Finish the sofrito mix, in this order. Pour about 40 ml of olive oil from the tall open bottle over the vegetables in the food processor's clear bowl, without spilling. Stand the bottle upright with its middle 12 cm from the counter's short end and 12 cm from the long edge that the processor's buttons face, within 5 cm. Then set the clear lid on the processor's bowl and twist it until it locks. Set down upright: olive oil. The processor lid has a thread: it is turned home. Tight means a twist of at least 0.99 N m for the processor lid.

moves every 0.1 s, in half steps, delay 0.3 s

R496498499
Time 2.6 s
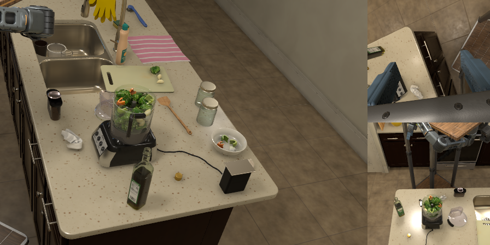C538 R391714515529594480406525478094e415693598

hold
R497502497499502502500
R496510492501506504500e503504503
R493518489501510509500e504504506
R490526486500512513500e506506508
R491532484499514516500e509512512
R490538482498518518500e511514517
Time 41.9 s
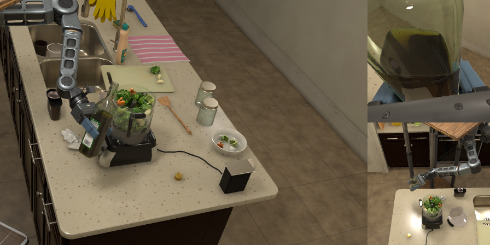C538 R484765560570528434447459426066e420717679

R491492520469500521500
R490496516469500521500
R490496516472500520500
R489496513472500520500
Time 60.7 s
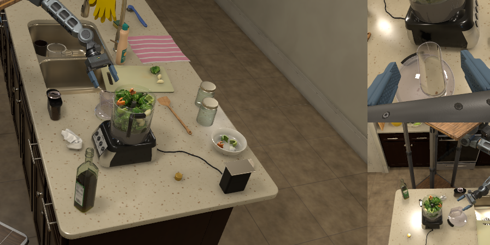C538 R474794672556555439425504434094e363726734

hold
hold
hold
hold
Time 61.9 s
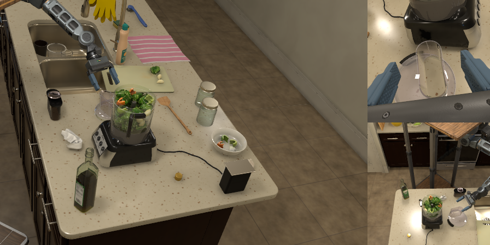C538 R475798671556555439425504434094e364728733

R513548486
R511546487
R508536490
R505522493
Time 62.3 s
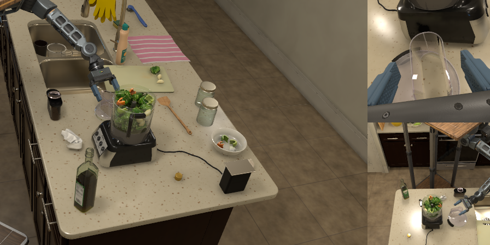C538 R480812667556556438425503434094e371740729

R501510496
hold
hold
R499496497500500500460
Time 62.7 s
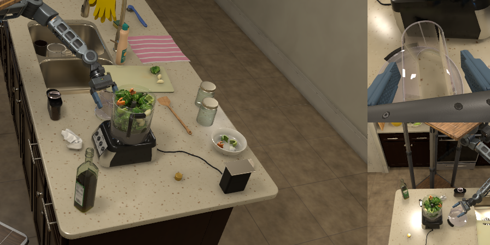C538 R481818666556556438425503434094e372745728

R499496497500500500460
R499496497500500500460
hold
R499496497501500498460
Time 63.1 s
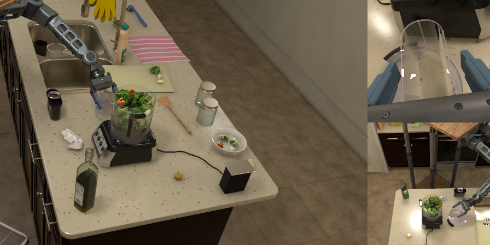C538 R481818665556556438425503434094e372745728

R498496499501500498460
R498496499500500500460
R501496498500500500460
R501498498500500500490
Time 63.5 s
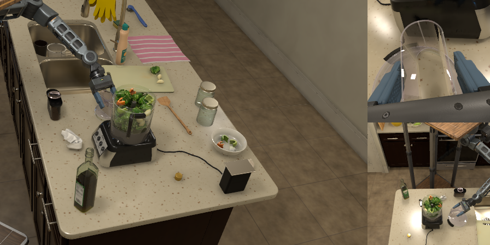C538 R481818666556555439425504434065e372745728

R499498497500500500490
R498498499500500500490
hold
hold
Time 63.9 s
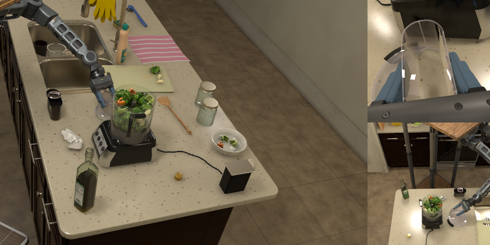C538 R481818666556555438425503434060e372745728

hold
hold
hold
hold
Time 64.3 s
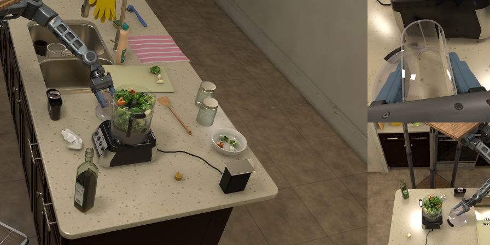C538 R481818666556555438425503434060e372746728

hold
hold
hold
R499496497e498510499
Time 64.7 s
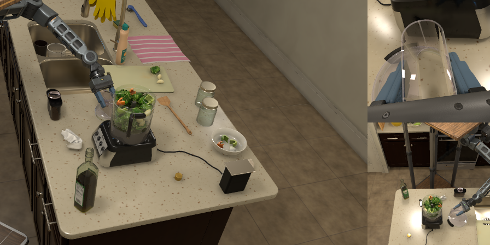C538 R481818666556555438425503434060e372745728

Re490526499
Re482542498
R499496497e482546496
Re483548494
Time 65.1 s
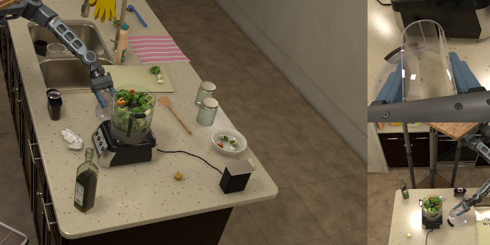C538 R481818666556555438425503434060e371748728

Re480552491
Re479558488
Re478562484
Re482566479
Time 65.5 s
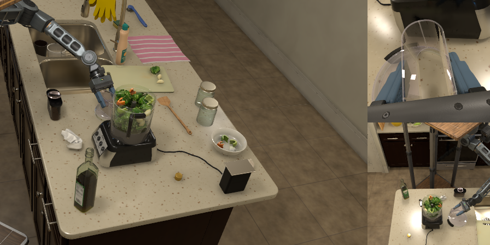C538 R481818666556555438425503434060e367758727

Re481568474
R501492498e485558476
R501478498500496500500e493522491
R501454498502492501500e496482511
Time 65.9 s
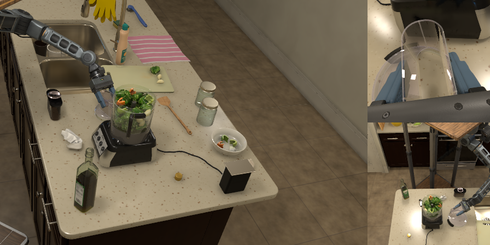C538 R481818666556556438425503434060e362771723

R501424498502488501500
R501400498501484503500
R500390500501482504500
R502386501501482503500
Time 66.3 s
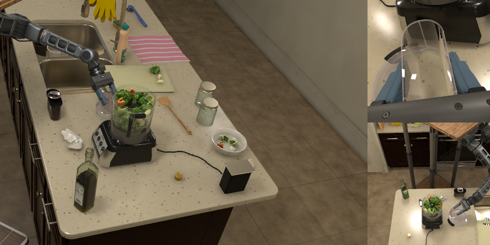C538 R481810666559557442428503430060e361769724

R503388499501480503500
R503388499501480504500
R503386499501480504500
R500386500501482503500
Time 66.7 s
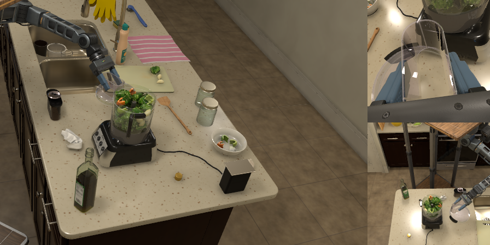C538 R482787666564559451439502421060e362751731

R500388500501482503500
R503388499501480503500
R504390495501480503500
R507392486501482503500
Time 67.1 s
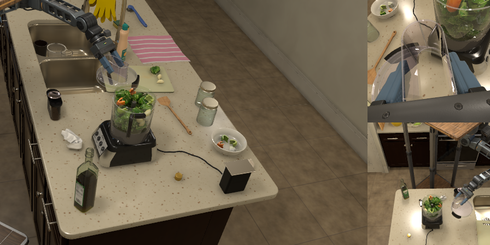C538 R482764667569562461450500413060e364734733

R516404465501484503500
R529420442501486503500e562448469
R537450420501490503500e578470459
R543476407500494500500
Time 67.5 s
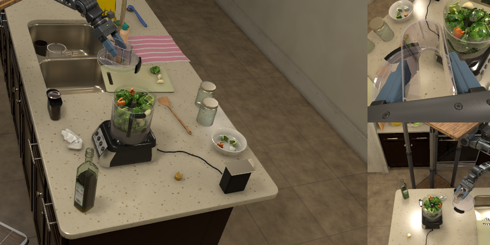C538 R485742663571564471463500407060e370717730

R545494401
R544504399
R541506400
R541506400
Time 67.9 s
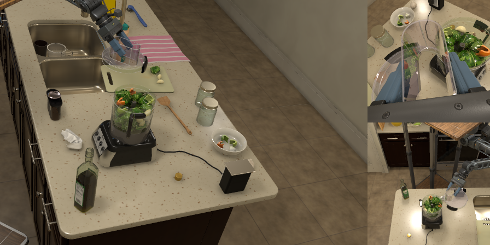C538 R493736645572564475468499405060e386712720

R543504401
R543504403
R536502415
R529500430
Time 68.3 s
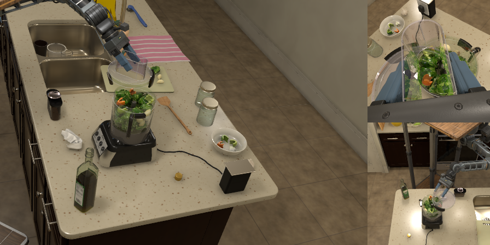C538 R502739624572564475468499405060e402712706

R519498452
R508498471
R500496487
hold
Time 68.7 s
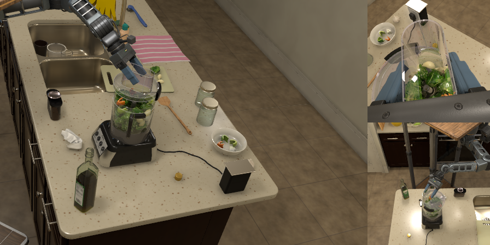C538 R509740609572564475468499405060e412712693

hold
R496496499
hold
R496496501
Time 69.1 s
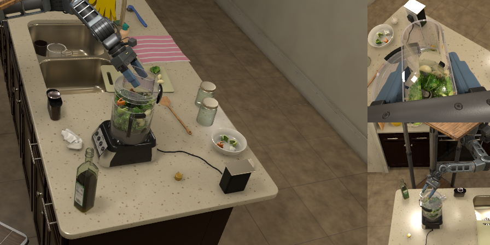C538 R509740607572564475468499405060e413712692

hold
hold
R494494498
hold
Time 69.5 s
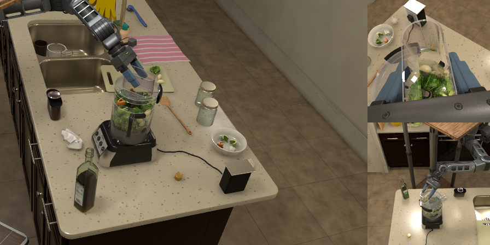C538 R509740607572564475468499405060e413712692

hold
hold
hold
hold
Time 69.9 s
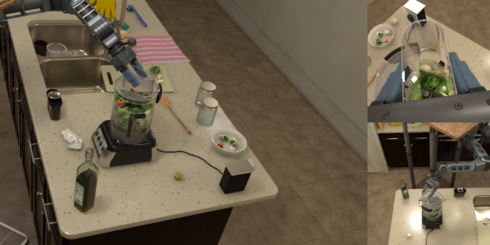C538 R509740607572564475468499405060e412712693

hold
hold
hold
hold
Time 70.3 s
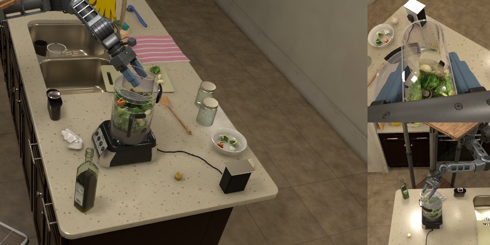C538 R509740607572564475468499405060e412712693

hold
hold
hold
hold
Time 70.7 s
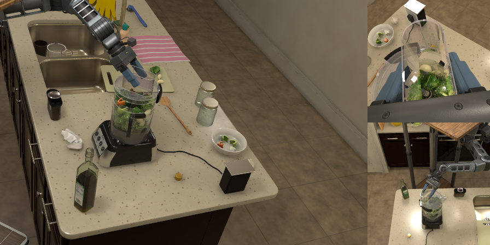C538 R509740607572564475468499405060e412712693

hold
hold
hold
hold
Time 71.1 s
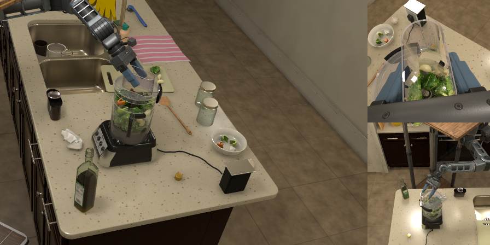C538 R509740607572564475468499405060e412712693

hold
hold
hold
hold
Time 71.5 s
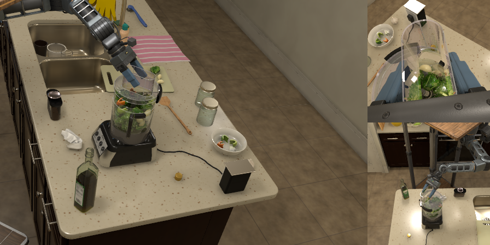C538 R509740607572564475468499405060e412712693

hold
hold
hold
hold
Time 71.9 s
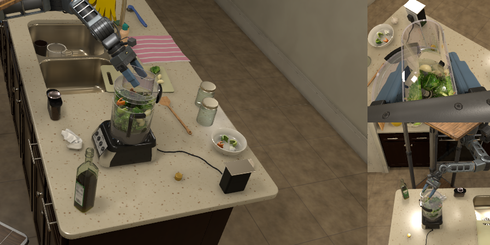C538 R509740607572564475468499405060e412712693

hold
hold
hold
hold
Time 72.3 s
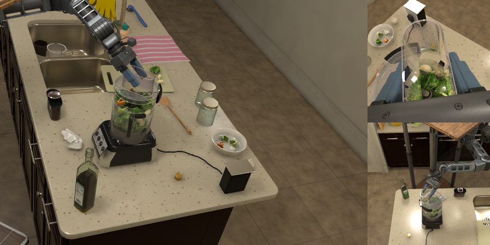C538 R509740607572564475468499405060e412712693

hold
hold
hold
hold
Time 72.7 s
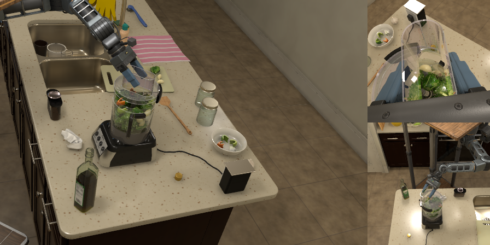C538 R509740607572564475468499405060e412712693

hold
hold
hold
hold
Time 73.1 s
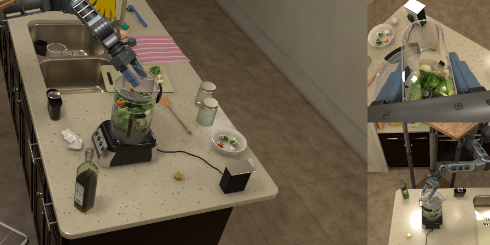C538 R509740607572564475468499405060e412712693

hold
hold
hold
hold
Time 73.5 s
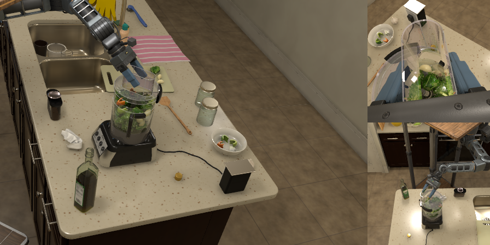C538 R509740607572564475468499405060e412712693

hold
hold
hold
hold
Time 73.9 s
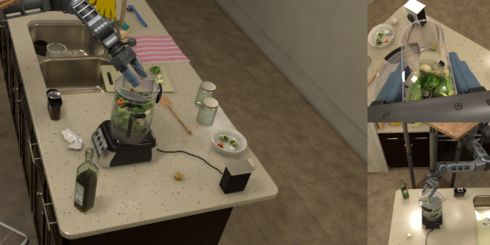C538 R509740607572564475468499405060e412712693

hold
hold
hold
hold
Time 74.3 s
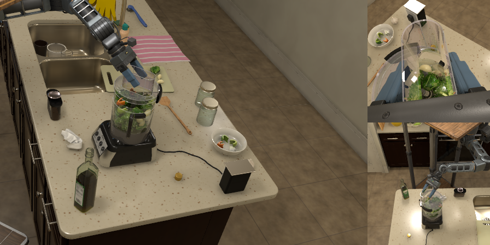C538 R509740607572564475468499405060e412712693

hold
hold
hold
hold
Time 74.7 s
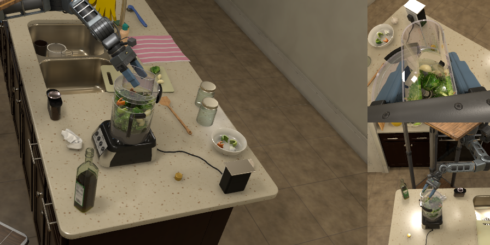C538 R509740607572564475468499405060e412712693

hold
hold
hold
hold
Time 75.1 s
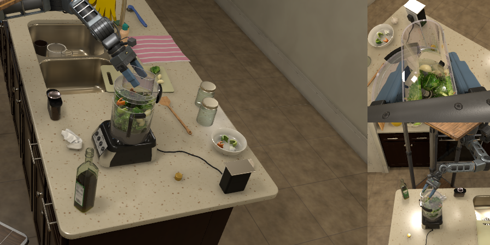C538 R509740607572564475468499405060e412712693

hold
hold
hold
R497506501
